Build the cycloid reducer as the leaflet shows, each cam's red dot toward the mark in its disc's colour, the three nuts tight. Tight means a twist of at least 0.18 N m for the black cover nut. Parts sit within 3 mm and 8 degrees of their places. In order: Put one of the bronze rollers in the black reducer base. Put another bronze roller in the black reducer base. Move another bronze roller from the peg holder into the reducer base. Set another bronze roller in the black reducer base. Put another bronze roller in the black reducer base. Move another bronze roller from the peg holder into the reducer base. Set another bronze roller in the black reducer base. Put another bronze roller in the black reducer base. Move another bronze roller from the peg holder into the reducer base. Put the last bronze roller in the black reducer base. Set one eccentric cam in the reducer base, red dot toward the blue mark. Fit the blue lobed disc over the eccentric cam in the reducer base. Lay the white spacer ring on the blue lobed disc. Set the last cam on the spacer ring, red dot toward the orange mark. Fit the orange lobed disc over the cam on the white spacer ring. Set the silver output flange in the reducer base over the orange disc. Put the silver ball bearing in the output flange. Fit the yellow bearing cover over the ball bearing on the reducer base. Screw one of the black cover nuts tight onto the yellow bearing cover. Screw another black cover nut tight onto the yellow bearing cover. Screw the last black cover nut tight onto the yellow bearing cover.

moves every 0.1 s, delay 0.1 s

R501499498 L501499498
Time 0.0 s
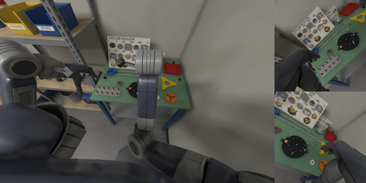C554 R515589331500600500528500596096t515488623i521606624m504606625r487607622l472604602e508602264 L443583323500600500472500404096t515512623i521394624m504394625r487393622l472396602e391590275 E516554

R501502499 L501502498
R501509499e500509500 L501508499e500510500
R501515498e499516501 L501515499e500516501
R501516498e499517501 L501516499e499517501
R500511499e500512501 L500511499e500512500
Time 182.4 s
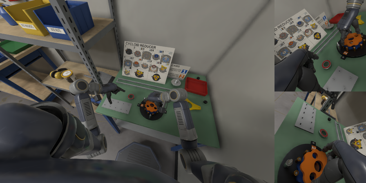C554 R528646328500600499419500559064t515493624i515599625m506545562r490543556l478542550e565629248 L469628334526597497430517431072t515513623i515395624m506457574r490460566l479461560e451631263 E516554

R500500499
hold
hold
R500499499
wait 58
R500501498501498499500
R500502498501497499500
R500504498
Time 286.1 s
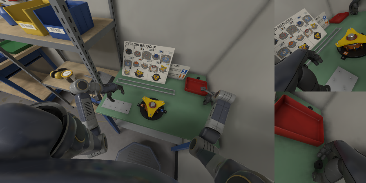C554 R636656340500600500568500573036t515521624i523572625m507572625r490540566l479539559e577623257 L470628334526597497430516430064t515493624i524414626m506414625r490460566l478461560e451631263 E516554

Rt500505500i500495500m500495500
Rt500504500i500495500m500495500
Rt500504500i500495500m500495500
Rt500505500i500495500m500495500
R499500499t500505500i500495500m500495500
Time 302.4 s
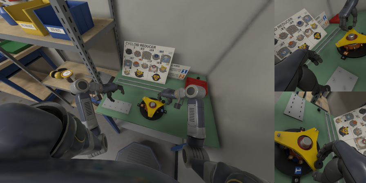C554 R549641331500600500425500567036t515521624i524573625m507572625r490540566l479539560e568628251 L470628334526597497430516430064t515493624i524414626m506414625r490460566l478461560e452631263 E516554

Rt500504500i500497500m500496500
Rt500505500i500496500m500495500
Ri500496500m500495500
Rt500504500i500496500m500495500
Rt500504500i500496500m500495500
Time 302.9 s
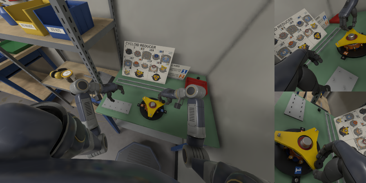C554 R549641331500600500425500566026t515526624i524568625m507566625r490540566l479539560e568628251 L470628334526597497430516430064t515493624i524414626m506414625r490460566l478461560e452631263 E516554

R500500499t500504500i500496500m500495500
Rt500504500i500496500m499500500
Rt500499500i500496500
Rt500507498i499498499m500495498
Rt502520493i498491497m500488496r500501498l500500498
R500500499500504500500t503527490i498488496m500486494r500500497
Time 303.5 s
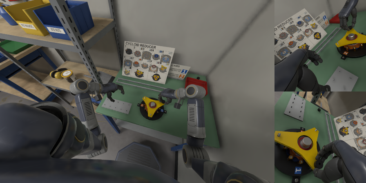C554 R549641331500600500425500566018t515530624i523564625m506563625r490540565l479539559e568628251 L470628334526597497430516430064t515493624i524414626m506414625r490460566l478461560e452631263 E516554

R500500499500523500500t503525491r500500497l501500497
R499500499500543500500i498488496r500500497
R500500498500552500500t503527490i498487496m499487495r500500497l501501497
R500500499500554500500t504530487i498486495m498485493r500500497
R500500499500555500500t505533485i497484494m498483492r500500497l500500498
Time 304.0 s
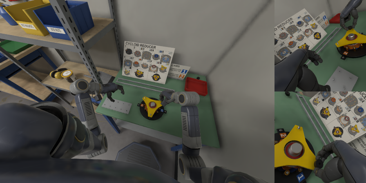C554 R549641332499600499491501600016t514531624i524563625m506562625r490540560l479540555e562631241 L470628334526597497430516430064t515493624i524414626m506414625r490460566l478461560e452631264 E516554

R500500499500554499500t506534484i497483494m499482492r500501497l500500498
R500500500500554499500i497483493l500500498
R501500500500555500500t504533484i497482493r499501498l500501498
R500499500500554500500
R500499500500550499500
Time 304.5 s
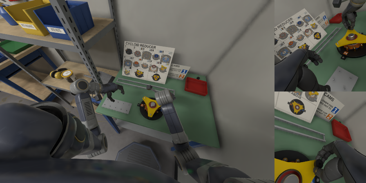C554 R549641332499600500580501559015t517532624i523563625m505561625r490541557l479540552e558628254 L470628334526597497430516430064t515493624i524414626m506414625r490460566l478461560e452631264 E516554

R500499499500532499500t502534484m500484492r500501499l500501499e493490526
R501499499
hold
Rt502531486i498484494m499486493r500502499l500501500
Rt500524491i499488496m499489495
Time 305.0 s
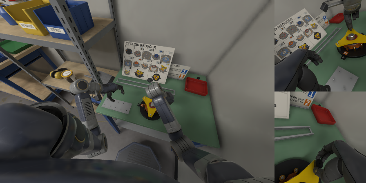C554 R549641331500600500594500535015t516531624i524563625m505561625r490543556l478542551e556625260 L470628334526597497430516430064t515493624i524414626m506414625r490460566l478461560e452631264 E516554

hold
Rt500512496i499494498m501494497r500499500
Rt501500500i499500500m501500500
Rt500499500i499502500m500501500
Rt500498500i499503500m500502500
Rt500498500i500504500m500504500
Rt499493500i500507500m500509500r500499502l500499502
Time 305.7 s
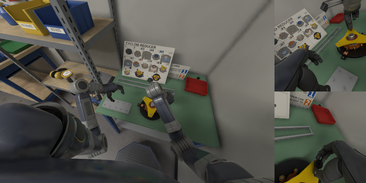C554 R549641331500600500594500535022t517528624i523566625m506563625r490542556l478542551e556625260 L470628334526597497430516430064t515493624i524414626m506414625r490460566l478461560e452631263 E516554

Ri500505500r500499504l500499503
Rt499496500i500502500l501498505
Rr500499506l501499503
Rm501500500l500500502
R500500499500489500500r500499504l500500502
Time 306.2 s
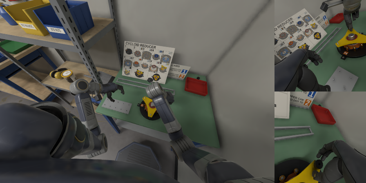C554 R549641331500600500594500535034t516522624i524571625m506572625r490541561l478540556e556625260 L470628334526597497430516430064t515493624i524414626m506414625r490460566l478461560e452631263 E516554

R500500499500468501500
R501500498500453501500r500500502l500500502
R501500498500449500500t499500500
R500500499501449500500l500500501
R500500499501448500500l501499501
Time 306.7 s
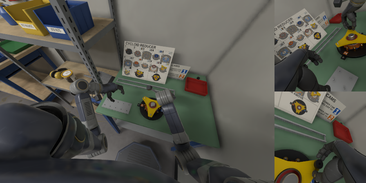C554 R549641332500600499548501588034t515522624i524571625m507571625r490540566l478540558e561630245 L470628334526597497430516430064t515493624i524414626m506414625r490460566l478461560e452631264 E516554

R501500499501448500500l501499501
R501499499501449501500
R501499499501461501500t500504500i500496500m500495500
R500498500501481501500
R500499499t500504500i500496500m500495500
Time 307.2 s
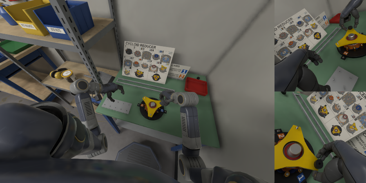C554 R549641331500600500467500594030t515524624i524569625m507569625r490540566l479539559e563630243 L470628334526597497430516430064t515493624i524414626m506414625r490460566l478461560e451631263 E516554

Rt500504500i500496500m500495500
R500500499500500500500t500504500i500496500m500495500
Rt500504500i500496500m500497500
Rt500501500i500501500m500500499
Rt501513496i499495498m499493497r500500499l500500499
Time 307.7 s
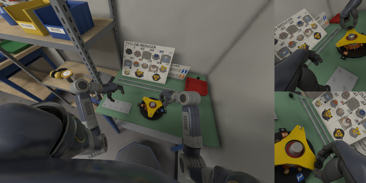C554 R549641332500600500466500594021t515529624i524565625m507564625r490540566l479539559e564630243 L470628334526597497430516430064t515493624i524414626m506414625r490460566l478461560e452631263 E516554

Rt503526490i498488496m499486494r500500497l500500497
R500499499t504535484i497482494m499482492
R500499499500512500500r500500497l501500497
R499499499500533500500t503527489i498486495m499486494r500500497
R500500499500547499500t502524491i498488496m499488495r500500497l501501498
R500500499500551500500t503525490i498487496m500487495r500500497l500500498
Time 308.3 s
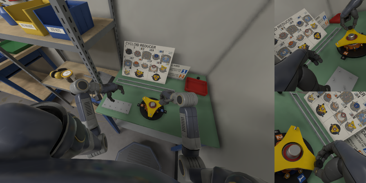C554 R549641331500600500497500600016t515531624i524563625m505562625r491540561l479539555e561631241 L470628334526597497430516430064t515493624i524414626m506414625r490460566l478461560e451631264 E516554

R500500499500551500500t503529488i498485495m500486494r500500497l500500498
R500500500500551500500t504532486i497483494m500484493l500500498
R500499500500552500500t505533484i497483493m499482491r499501498l500501498
R501499499500552500500
R501499499500540500500l500501499
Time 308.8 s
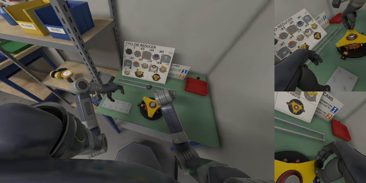C554 R549641332499600501581500558015t514532623i524562625m505561625r490540557l479540552e557627256 L470628334526597497430516430064t515493624i524414626m506414625r490460566l478461560e452631264 E516554

R501499499499520500500m501484492r500501499l500501499
hold
Rt507531487i497486495m500485493r500502499
Rt506530488m498485493
Rt503516495i498493498m499493497r500501500
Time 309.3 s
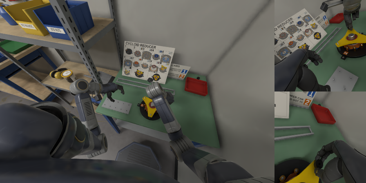C554 R549641331500600500594500534016t514531624i525562625m507561625r490542556l478542551e555625260 L470628334526597497430516430064t515493624i524414626m506414625r490460566l478461560e452631263 E516554

Rt499500500i500499500m501500500r500499500
Rt500499500i500501500m501502500
Rt500498500i500502500m501502500r500499500
Rt500497500i500504500m501503500
Rt500493500i500508500m500508500r500499502l500499501
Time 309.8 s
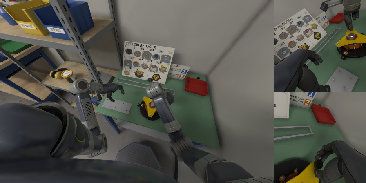C554 R549641331500600500594500534021t513528624i525564625m507564625r490541556l478542551e555625260 L470628334526597497430516430064t515493624i524414626m506414625r490460566l478461560e452631263 E516554

Rt501494500i499507500m499508500r500499504l500499503
Ri499503500m499505500l501497504
Rt501499500r500500506l501499505
Ri499500500
R500500499500488500500m500499500r500500504l500500502
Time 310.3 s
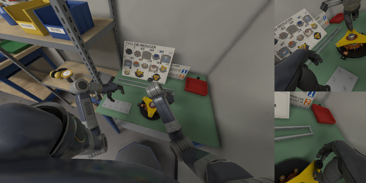C554 R549641332500600500594500534034t514522624i524571625m507572625r490540562l479539556e555625260 L470628334526597497430516430064t515493624i524414626m506414625r490460566l478461560e452631263 E516554

R500500499500468500500l500500502
R501500498500455500500r500500502
R501500498501450500500l500500502
R501499498501461500500t500504500i500496500m500495500
R501499499501482500500
